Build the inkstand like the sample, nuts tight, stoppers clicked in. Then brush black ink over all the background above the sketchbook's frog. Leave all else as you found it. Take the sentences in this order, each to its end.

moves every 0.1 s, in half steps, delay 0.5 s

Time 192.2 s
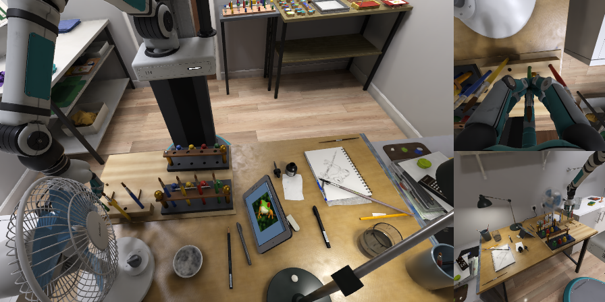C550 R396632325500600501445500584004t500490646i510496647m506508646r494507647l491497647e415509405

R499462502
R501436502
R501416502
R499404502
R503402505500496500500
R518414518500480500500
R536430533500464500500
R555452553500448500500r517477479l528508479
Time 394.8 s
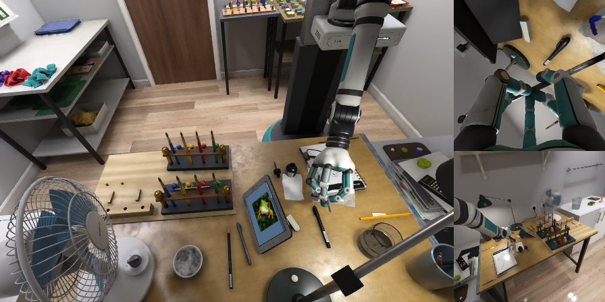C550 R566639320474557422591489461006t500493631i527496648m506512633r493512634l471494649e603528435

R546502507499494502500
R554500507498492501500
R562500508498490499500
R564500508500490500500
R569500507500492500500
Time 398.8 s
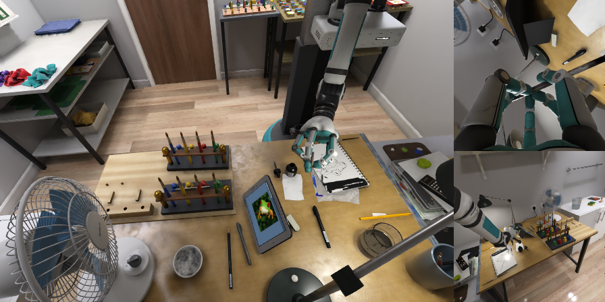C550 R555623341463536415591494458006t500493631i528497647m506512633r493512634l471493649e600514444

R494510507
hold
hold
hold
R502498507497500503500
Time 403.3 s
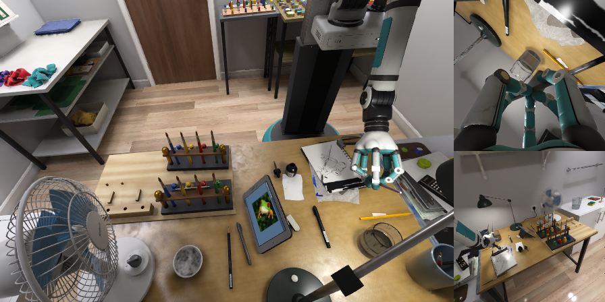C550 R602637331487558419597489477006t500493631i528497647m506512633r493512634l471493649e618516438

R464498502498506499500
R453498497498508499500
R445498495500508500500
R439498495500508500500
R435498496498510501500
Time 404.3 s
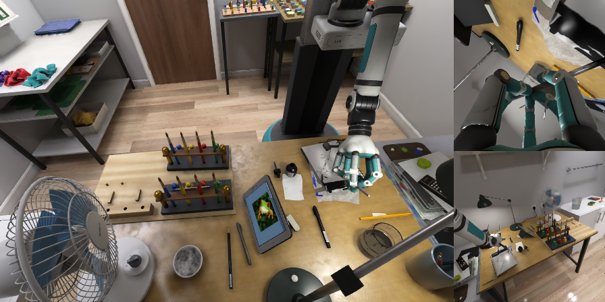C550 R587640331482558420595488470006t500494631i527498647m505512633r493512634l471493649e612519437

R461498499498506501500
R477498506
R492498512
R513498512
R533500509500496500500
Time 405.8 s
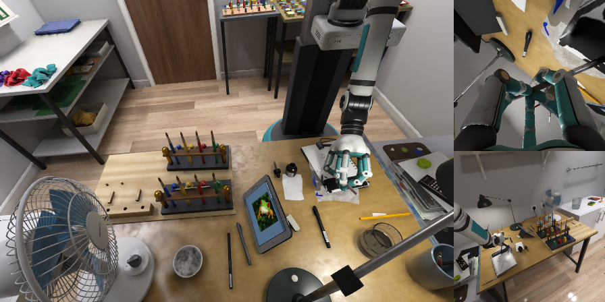C550 R585640333480558421594489468006t500493631i527497647m506512633r493512634l471494649e610519438

R522490504
R505482504
R493472502
R482468505498502501500
R456464514493506504500
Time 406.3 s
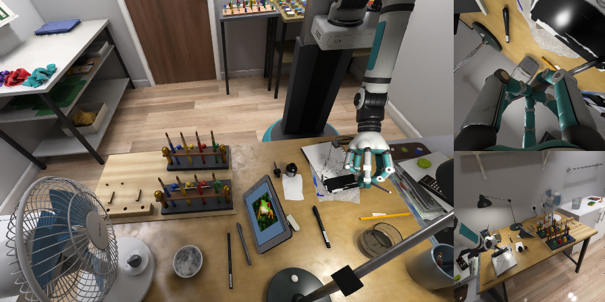C550 R600640334487558419597489476006t500493631i527497647m506512633r493512634l471494649e616517438

R432464526485508508500
R419464535478510512500
R416464538473510513500
R422468540473510515500
R428470542473512515500
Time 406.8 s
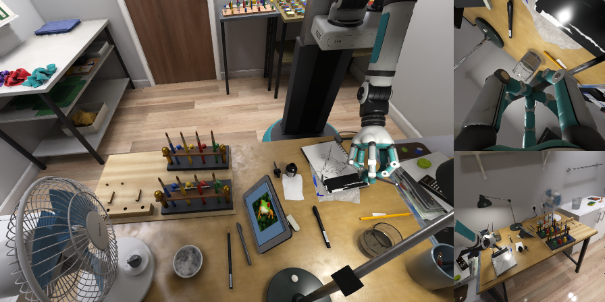C550 R599634335486556419597490476006t500493631i527497647m506512633r493512634l471494649e617513440

R430472542471512514500
R430474542470512516500
R426474541472514517500
R428478540475514514500
R455486525485510508500
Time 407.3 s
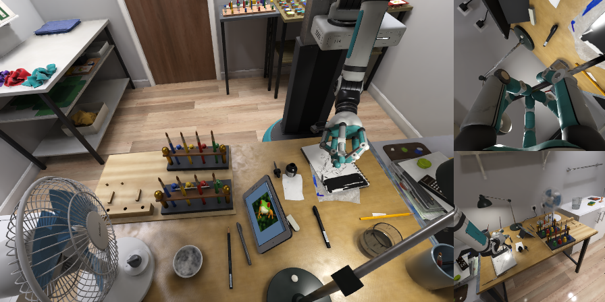C550 R577624345472535410595495469006t500493631i527497647m506512633r493512634l471494649e609511444

hold
R501496502
R501498502
R495498503498500501500
R476498510494504505500
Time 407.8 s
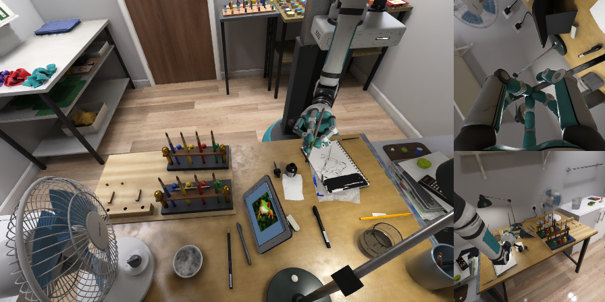C550 R558617355459508409591499459006t500493631i527497647m506512633r493512634l471494649e598516444

R460498517492508506500
R465508515
R479516507498504501500
R491510502
R499504502
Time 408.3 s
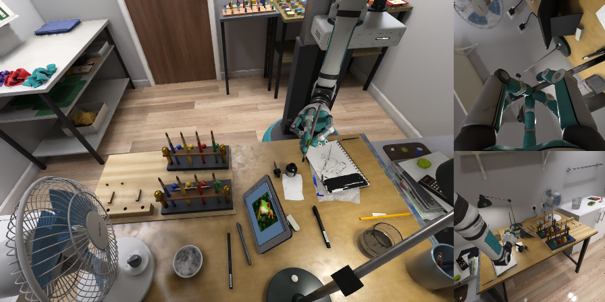C550 R556616356458505410591500457006t500493631i527497647m506512633r493512634l471494649e597517444

hold
hold
R499502498503500497500
R498508493506500495500
R501518496505500497500
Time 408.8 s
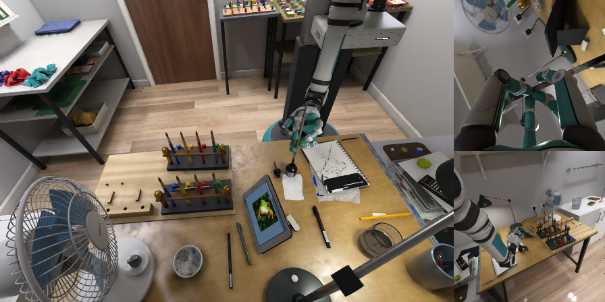C550 R549619358454501411589501454006t500493631i527497647m506512633r493512634l471494649e593521443

R503528503
R504532507
R504530507
R502526507
R502522507
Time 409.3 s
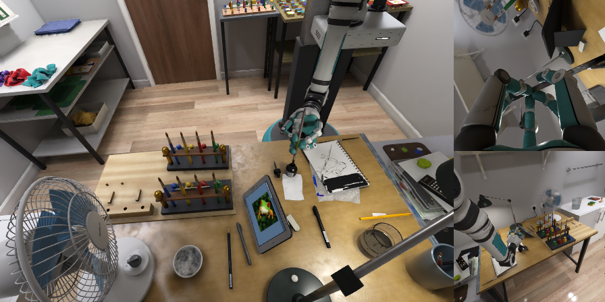C550 R549621357454505412589500454006t500493631i527497647m506512633r493512634l471494649e593521442

R501512504
R501502502
hold
R499496502
R498482499
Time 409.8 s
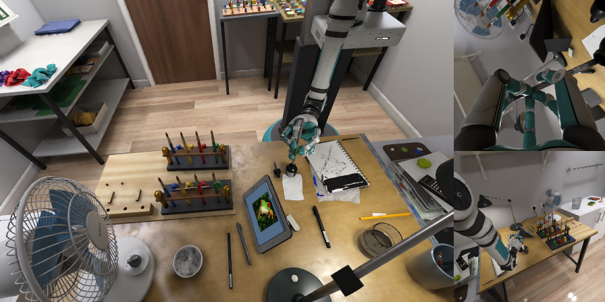C550 R550629358454505412589500454006t500493631i527497647m506512633r493512634l471494649e592527439

R499466498
R499452496
R500444494500498500500
R507452492
R518468489502496499500
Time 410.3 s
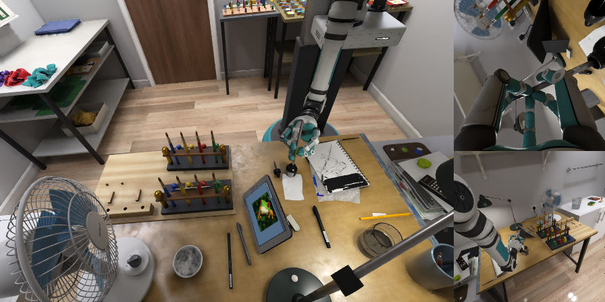C550 R550630358454505412589500454006t500493631i527497647m506512633r493512634l471494649e592529439

R539488480507492496500
R558506471513490491500
R569518462518488489500
R576518453523486486500
R577522451525486484500
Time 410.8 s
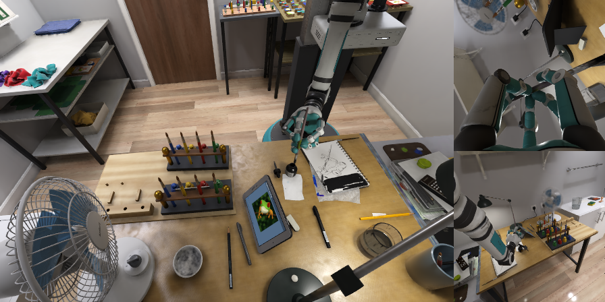C550 R551618356455506411589500455006t500493631i527497647m506512633r493512634l471494649e594519443

R574522453525486484500
R573524455525486486500
R576526453527488487500
R580530454527488487500
R584528455525488486500
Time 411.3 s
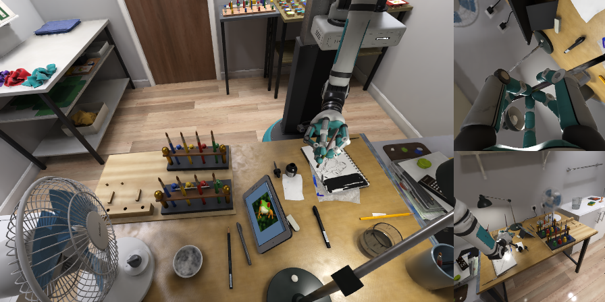C550 R569622345466525409593497464006t500493631i527497647m506512633r493512634l471494649e603514443

R577528464518490489500
R564526473513492491500
R542526485
R521522493501498498500
R506518500501498498500
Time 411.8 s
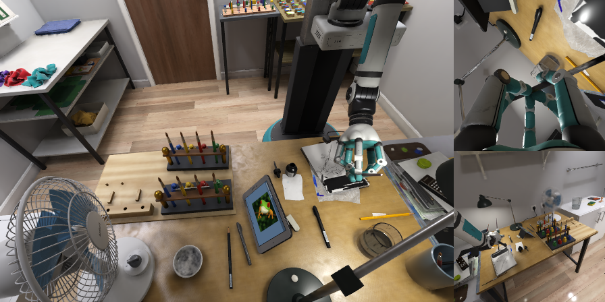C550 R591631332481550415596492474006t500493631i527497647m506512633r493512634l471494649e613514440

R498512501
R485506502500502500500
R473500499
R463498498500504500500
R457498496498506499500
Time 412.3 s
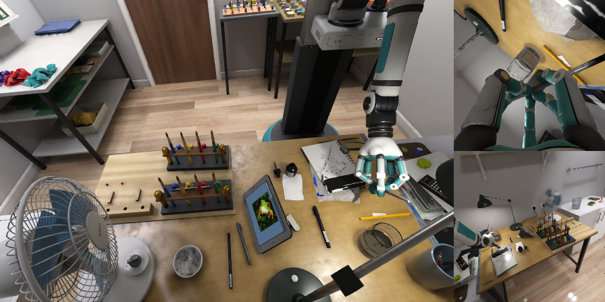C550 R604639326488557419597489478006t500493631i527497647m506512633r493512634l471494649e619519436

R457498496498506499500
R457498496499506502500
R462498495499506502500
R470498497
R481498493498504499500
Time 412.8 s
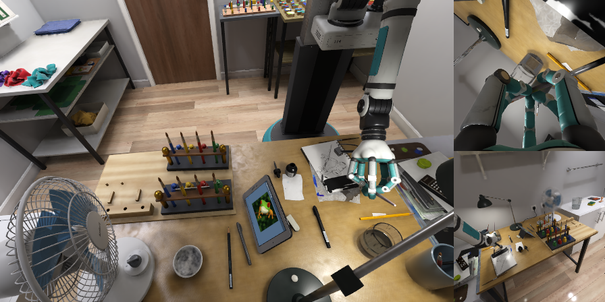C550 R598640325487558420596488476006t500494631i528498647m506512633r493512634l472493649e616521435

R489498487
R491498489
R485498494499502502500
R484498497
R484500497
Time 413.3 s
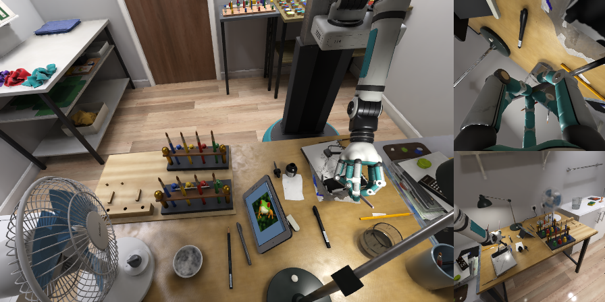C550 R588640324483558420595488471006t500494631i528498647m506512633r493512634l472493649e612523435

R478500498500502500500
R471498498500504500500
R468498497498504499500
R463498498498506501500
R459498497499506502500
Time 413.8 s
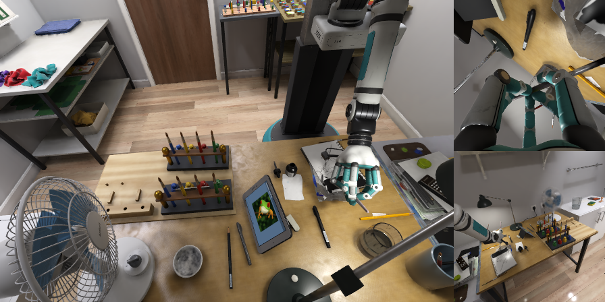C550 R584640321481557420595489469006t500494631i528498647m506512633r493512634l472493649e611524434

R461498497500504500500
R468498497500504500500
R471498500498504501500
R482498511498504501500
R491498523
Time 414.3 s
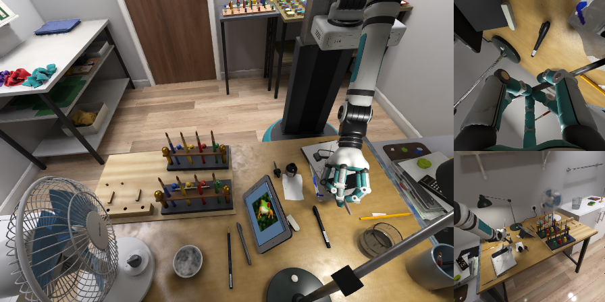C550 R576640320478557421593489465006t500494630i528498647m505512633r493512634l472493649e608526434

R494498527
R494498529500502500500
R494500529
R494500527500502500500
R494498529
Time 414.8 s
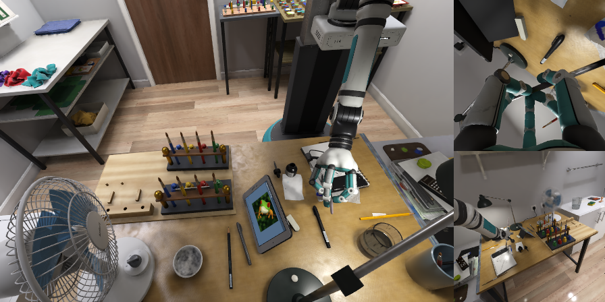C550 R568640321475557422592488462006t500494630i528498647m505512633r493512634l472493649e604528434

R496498530499502502500
R501498525
R509500519
R519500512500498500500
R527498506500496500500
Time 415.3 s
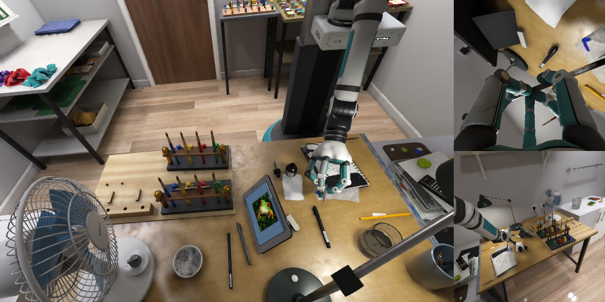C550 R567640328474557422591488460006t500494630i527498647m505512633r493512634l472493649e603524437

R536498506500494500500
R540498505500494500500
R538500505498496499500
R529498506498496499500
R510498509
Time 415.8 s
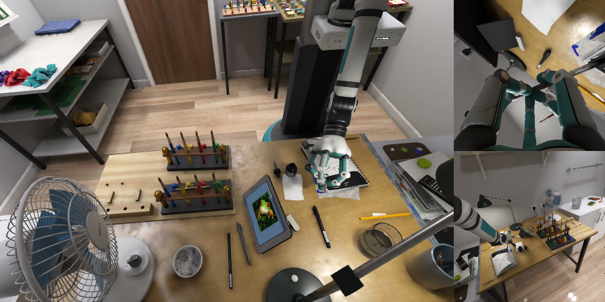C550 R569640333474557422591489461006t500494631i527497647m505512633r493512634l471493649e604521438

R494498513500502500500
R488498513
R488498511
R482500503498502501500
R474498495498504501500
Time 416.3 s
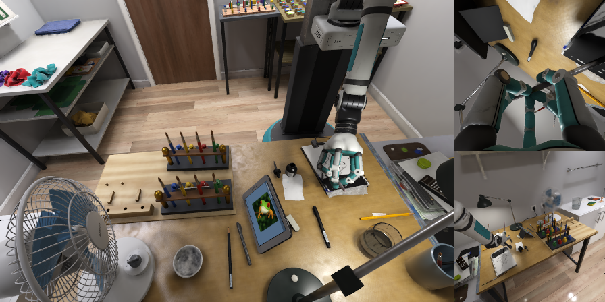C550 R578640334477557421593489465006t500494631i527497647m506512633r493512634l471494649e608519438

R473498494500504500500
R476498497500504500500
R487498502
hold
R499498502
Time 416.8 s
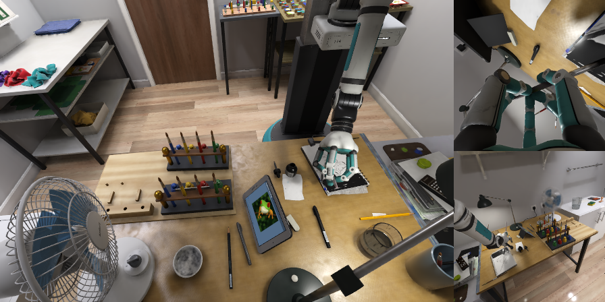C550 R574640336476557422592489463006t500494630i528498647m505512633r493512634l472493649e606519439

hold
R498498501
R491498504
R482500503500502500500
R481500494
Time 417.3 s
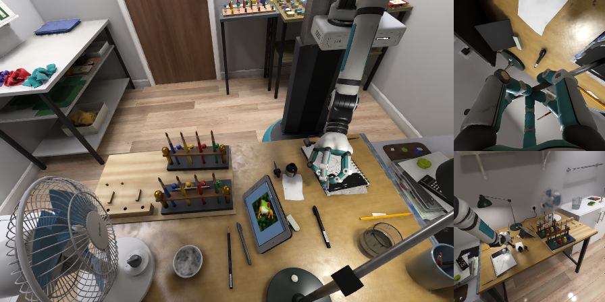C550 R570640336474557422591489461006t500494630i528498647m505512633r493512634l472493649e605519439

R488496484
R495490488
R499482498
R494472505498502501500
R489466509
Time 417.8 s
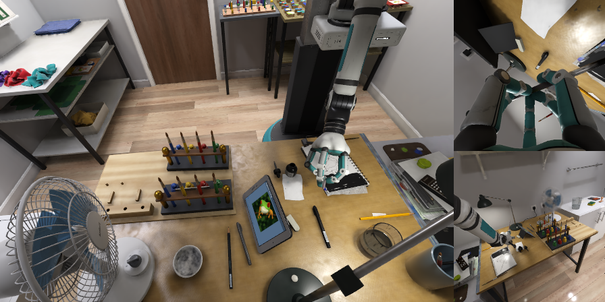C550 R568640336473558423591489460006t500494630i528498647m505512633r493512634l472493649e604520439

R479460521490502507500
R472456533482502513500
R469458541477502516500
R473464542474504519500
R477468543471504521500
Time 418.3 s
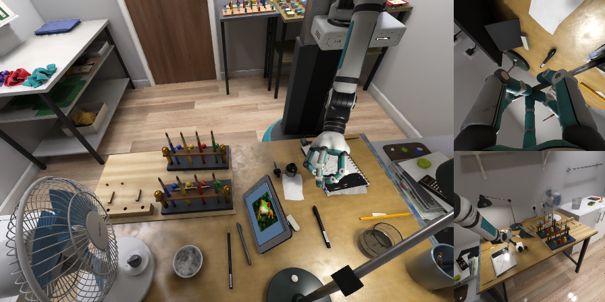C550 R566636334472557423591489459006t500494631i528497647m506512633r493512634l472493649e603519440

R479468544472504519500
R478470546474504519500
R477474545474504519500
R476480541476506518500
R475488535482506513500
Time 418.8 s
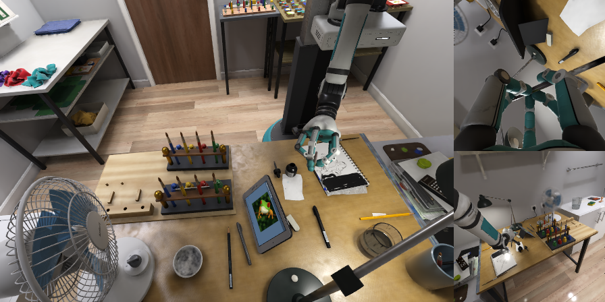C550 R558625343464536414591494459006t500494631i528497647m506512633r493512634l472493649e601514444

R479502523490504507500
R485514510495504503500
R493512504
hold
hold
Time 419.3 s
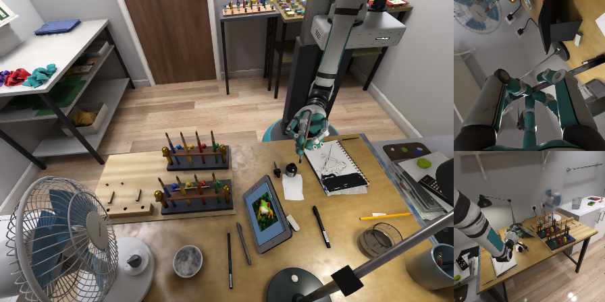C550 R552617354456509411590500456006t500494631i528497647m506512633r493512634l472493649e596516444

R499512504
R498526506
R500534506
R504536507
R504532507
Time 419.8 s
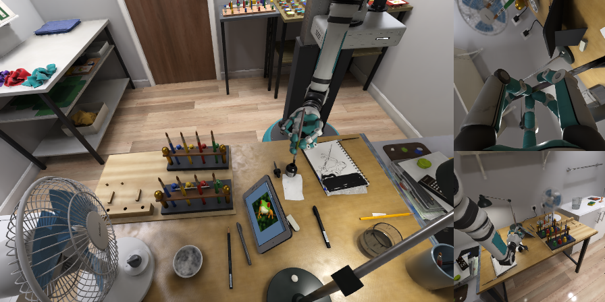C550 R549619356454505411589500454006t500494631i528497647m506512633r493512634l472493649e594520443

R504528507
R503516505
hold
hold
R499496502
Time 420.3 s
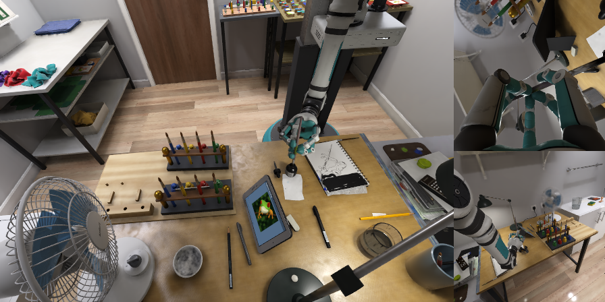C550 R549627358454505411589500454006t500494631i528497647m506512633r493512634l472493649e592526440

R498484501
R498468499
R497452495
R498446493
R506452493502498499500
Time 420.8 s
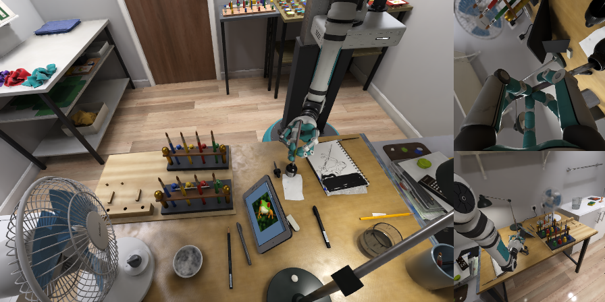C550 R550630358454505411589500454006t500494631i528497647m506512633r493512634l472493649e591529439

R516466494
R534486489506494495500
R553504482512490493500
R567516476518488489500
R573520469523488486500
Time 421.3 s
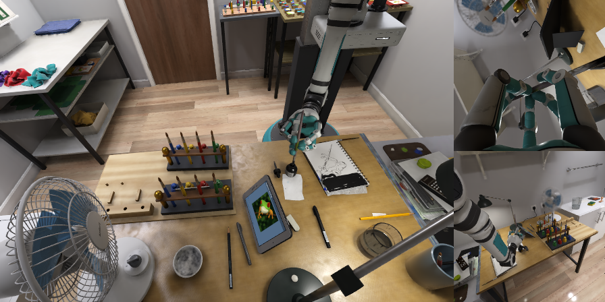C550 R549620357454505411589500454006t500494631i528497647m506512633r493512634l472493649e593522442

R574522467525488484500
R570522468525488484500
R569526470525488484500
R572526469525488484500
R575528470525488486500
